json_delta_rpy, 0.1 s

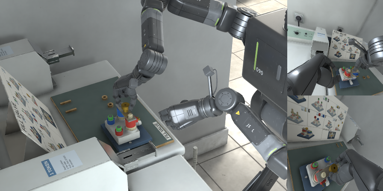R 492 -223 142, 0 0 -100, 58 -81 0, 14, tips 16 27 124, 15 67 125, 7 45 63, -10 43 56, -22 42 51. L 430 -42 214, 7 -82 -58, -100 -8 0, 6, tips 15 -31 124, 15 -63 126, 6 -43 74, -10 -40 66, -21 -39 59. Base. Camera 1008 991 1141, -35 -73 -59, -89 46 -3

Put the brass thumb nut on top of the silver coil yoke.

{"right": {"position": {"x": -0.4, "y": 0.0, "z": 0.0}, "rotation": {"roll": 0.1, "pitch": -0.1, "yaw": 1.4}, "grip": 0.13, "thumb": {"thumb_x": -0.9, "thumb_y": -3.5, "thumb_z": 0.5}, "index": {"index_x": 0.1, "index_y": 3.7, "index_z": 0.5}}, "left": {"position": {"x": 0.0, "y": 0.3, "z": 0.0}}}
